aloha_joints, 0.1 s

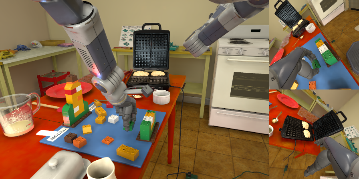R joints 15 53 61 97 -11 -113 -75, 398 -502 239, 0 0 -100, 100 -1 0, 96, tips 15 -12 123, 21 106 124, 4 106 125, -13 107 122, -28 104 102. L joints 43 89 -144 100 -38 2 110, 387 135 55, 0 0 -100, -37 93 0, 25, tips 15 -28 124, 23 -68 125, 7 -67 125, -10 -40 59, -21 -40 53. Torso joints 625. Base. Camera -2 584 414, 58 -73 -35, -79 -62 -2
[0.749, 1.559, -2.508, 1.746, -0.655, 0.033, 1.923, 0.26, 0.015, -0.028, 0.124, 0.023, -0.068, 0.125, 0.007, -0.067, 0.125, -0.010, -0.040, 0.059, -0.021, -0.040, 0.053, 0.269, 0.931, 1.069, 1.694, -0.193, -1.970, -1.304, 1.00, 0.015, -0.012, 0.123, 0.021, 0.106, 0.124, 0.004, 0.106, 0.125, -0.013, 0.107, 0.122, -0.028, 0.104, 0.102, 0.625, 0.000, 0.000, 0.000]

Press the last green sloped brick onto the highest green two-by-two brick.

[0.721, 1.614, -2.547, 1.816, -0.578, -0.090, 1.986, 0.11, 0.020, -0.068, 0.104, 0.021, -0.047, 0.118, 0.005, -0.045, 0.115, -0.010, -0.040, 0.058, -0.021, -0.041, 0.051, 0.269, 0.931, 1.069, 1.695, -0.193, -1.970, -1.304, 1.00, 0.015, -0.012, 0.123, 0.021, 0.106, 0.124, 0.004, 0.106, 0.125, -0.013, 0.107, 0.122, -0.028, 0.104, 0.102, 0.625, 0.000, 0.000, 0.000]
